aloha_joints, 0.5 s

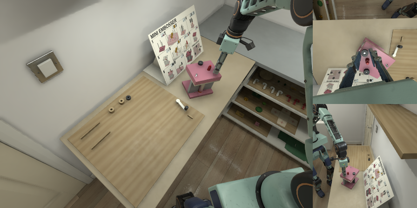R joints -4 46 -18 82 16 55 107, 604 -77 178, 0 0 -100, -82 58 0, 33. Torso joints 431. Base. Camera 68 356 743, 54 -14 -83, -18 -98 4
[-0.067, 0.799, -0.314, 1.431, 0.276, 0.951, 1.868, 0.24, 0.431, 0.000, 0.000, 0.000]

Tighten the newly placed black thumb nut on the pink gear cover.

[0.108, 0.749, -0.043, 1.418, 0.038, 0.972, 0.906, 0.24, 0.431, 0.000, 0.000, 0.000]
